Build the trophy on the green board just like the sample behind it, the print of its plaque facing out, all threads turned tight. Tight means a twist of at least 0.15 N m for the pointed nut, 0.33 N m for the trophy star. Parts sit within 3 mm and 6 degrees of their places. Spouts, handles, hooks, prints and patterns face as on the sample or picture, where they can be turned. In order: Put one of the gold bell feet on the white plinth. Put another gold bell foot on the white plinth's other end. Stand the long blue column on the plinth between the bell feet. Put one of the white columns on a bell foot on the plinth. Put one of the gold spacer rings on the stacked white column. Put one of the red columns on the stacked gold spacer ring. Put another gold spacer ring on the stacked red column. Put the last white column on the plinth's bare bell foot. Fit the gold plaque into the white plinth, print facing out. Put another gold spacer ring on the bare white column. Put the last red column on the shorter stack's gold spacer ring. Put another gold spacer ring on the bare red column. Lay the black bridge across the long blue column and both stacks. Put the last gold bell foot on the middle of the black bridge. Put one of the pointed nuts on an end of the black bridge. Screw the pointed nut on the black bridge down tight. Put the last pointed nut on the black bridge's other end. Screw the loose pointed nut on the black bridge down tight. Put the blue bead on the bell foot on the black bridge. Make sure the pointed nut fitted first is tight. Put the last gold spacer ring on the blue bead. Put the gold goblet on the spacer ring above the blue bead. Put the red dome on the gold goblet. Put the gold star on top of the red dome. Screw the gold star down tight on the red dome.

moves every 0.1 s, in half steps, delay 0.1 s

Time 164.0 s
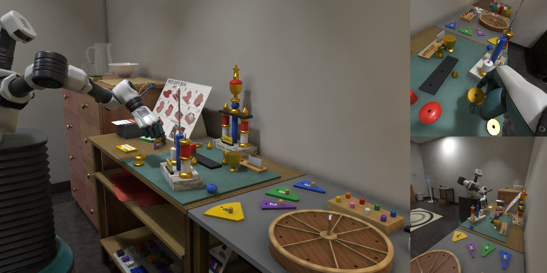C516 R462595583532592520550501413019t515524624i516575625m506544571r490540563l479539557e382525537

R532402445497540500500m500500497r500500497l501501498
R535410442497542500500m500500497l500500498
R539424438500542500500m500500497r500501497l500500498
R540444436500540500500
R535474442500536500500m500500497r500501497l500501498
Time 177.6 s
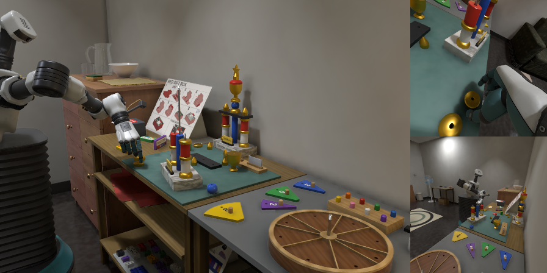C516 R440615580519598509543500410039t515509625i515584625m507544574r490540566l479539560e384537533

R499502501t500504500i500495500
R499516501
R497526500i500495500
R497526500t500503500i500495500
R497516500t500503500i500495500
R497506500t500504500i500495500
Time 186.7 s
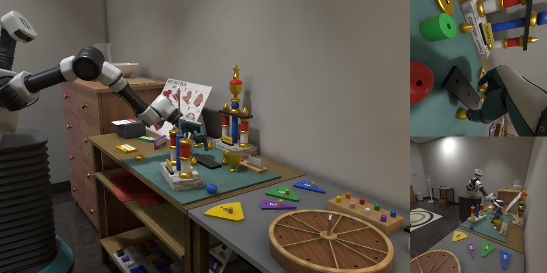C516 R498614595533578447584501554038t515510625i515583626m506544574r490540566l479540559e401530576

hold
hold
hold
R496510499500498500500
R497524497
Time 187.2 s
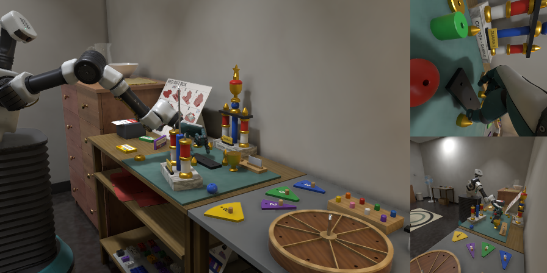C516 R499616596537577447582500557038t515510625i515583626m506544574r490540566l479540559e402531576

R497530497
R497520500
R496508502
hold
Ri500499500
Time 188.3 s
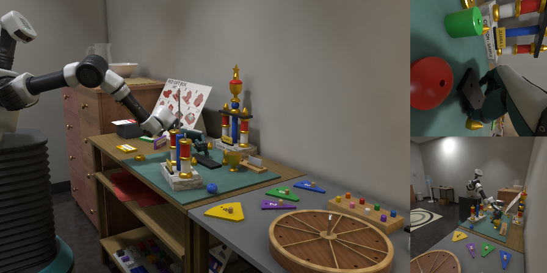C516 R499622596537577447582500558032t515514625i515579626m506544575r490540567l479540559e403534577

Ri501495499
Rt502515498i502485498m500500497r500501498l500500498
Rt502525495i503475494r500500497l501500497
Rt503528493i503473493m500500497r500500497
Rt503529493i504472492m500500497r500500497l501501497
Rm500500497r500500497
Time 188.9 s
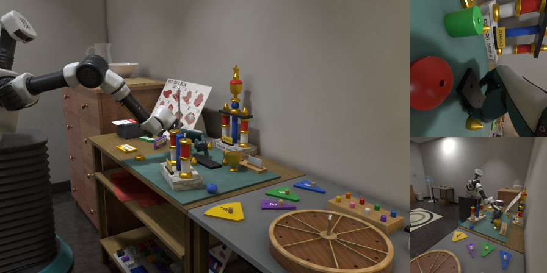C516 R499622595537577447582500558028t514516624i514576625m506544571r490540563l479539556e403534576

R497490500m500500497r500500497l500501498
R496482502m500500497r500500497l500500498
R496476502
R497472500m500500497r500501497l500501498
hold
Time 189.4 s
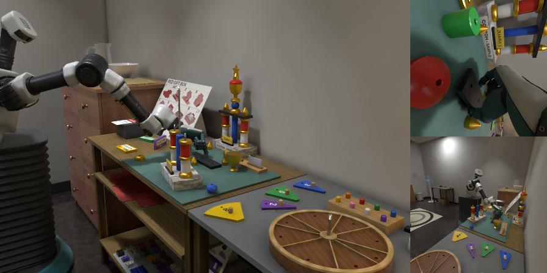C516 R499619596537577447582500558028t515516624i517576625m506544567r490540559l479540553e402532576

R497488500m500500497
R497494500
Rm500501498r499501499l500501499
hold
R496478499
R497448494500502497500t504528493r500502499
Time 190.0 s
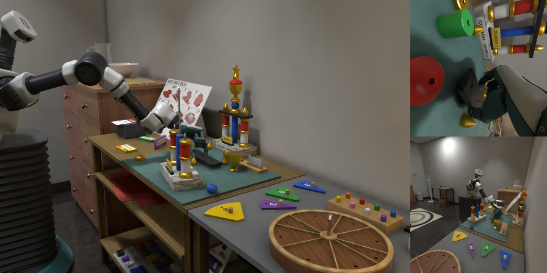C516 R499618595537577447582500558029t515516624i517576625m506545563r490542557l478542551e402531575

R497416486500504497500
R495398476499506499500
R492390468499506499500
R490390461499508499500
R489392457499508499500
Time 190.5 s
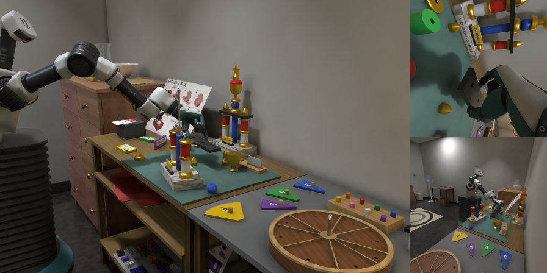C516 R498597590536576446584499555029t516516624i517576625m506545563r490543556l478542551e395520567

R487392455499508499500
R484394455499508499500
R484392455499508499500
R486392454497508500500
R486392454497508500500
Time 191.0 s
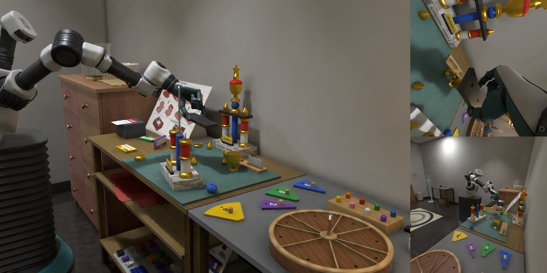C516 R495572579533575443587499549029t517516624i517576625m506545563r490543556l478542551e387512557

R484392452497510497500
R481394450497510497500
R478398447499510499500
R474402443499510499500
R467414439499512499500
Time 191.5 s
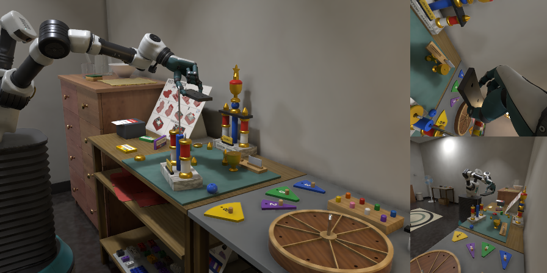C516 R492547566530574440591498542029t517516624i517576625m506545563r490543556l478542551e379505552

R460436438499512499500
R457464441497512500500
R457494449497510500500
R468506464497508500500
R481506482
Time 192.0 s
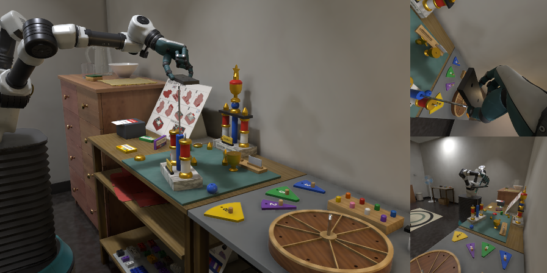C516 R482537552524573436594498534029t517516624i517576625m506545563r490543556l478542551e373509540

hold
hold
hold
R496502502499498501500
R494510503496496504500
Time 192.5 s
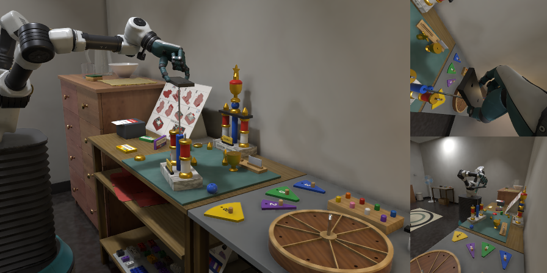C516 R481538551524573436594499533029t517516624i517576625m506545563r490543556l478542551e373510539

R494514503
R496516502497498500500
R497516500
R497520500
R497532500
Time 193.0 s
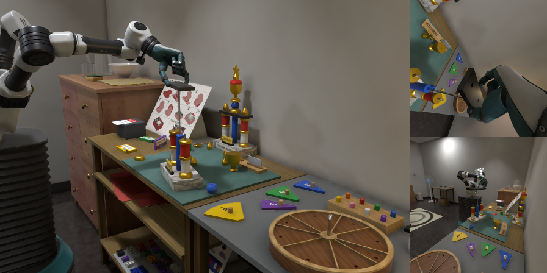C516 R481543551524572435594501535029t517516624i517576625m506545563r490543556l478542551e374513537

R494548500
R494570500
R497582500
R497586500
R496584502
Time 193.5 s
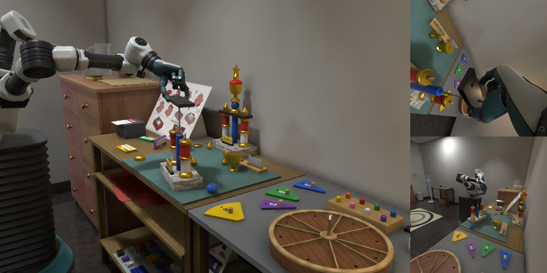C516 R481558551524572435594501535029t517516624i517576625m506545563r490543556l478542551e377527531

R496574502
R497560500
R497534500
hold
R494496500
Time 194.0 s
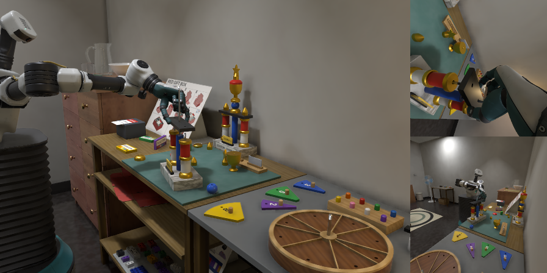C516 R481574551524572435594501535029t517516624i517576625m506545563r490543556l478542551e379537528

hold
hold
R497502500
R497508500
R496514499
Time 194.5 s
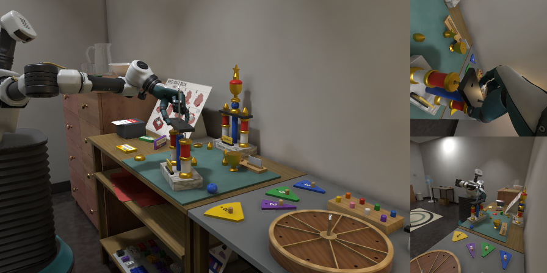C516 R481574551524572435594501535029t517516624i517576625m506545563r490543556l478542551e379538528

R496514499
R496516499
R497514500500500500500
R497516500
R497514500t501528493
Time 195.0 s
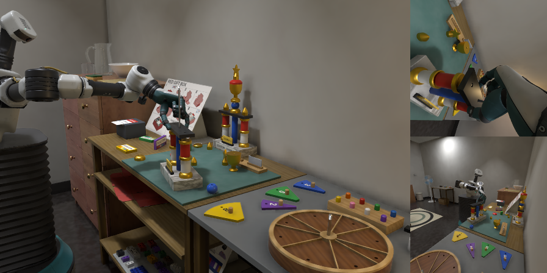C516 R481579551524572435594501535029t517516624i517576625m506545563r490543556l478542551e380541527

hold
hold
hold
R494498500t501521496i501478495
Rt500507499i500492499
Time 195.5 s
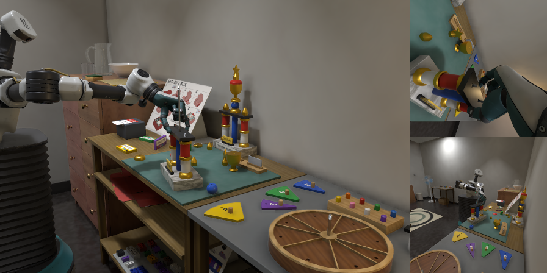C516 R481581551524572435594501535029t516516624i516576625m506545563r490543556l478542551e380542527

R497496500t500499500i500501500
R496488502501502501500t500497500i501503500
R490472510507508501500t500496500i501505500
R482458519513512504500t500493500i500507500m500499505r500498503l501498502
R478456523517516505500t499496500i499505500m500498507r500499503l501497503
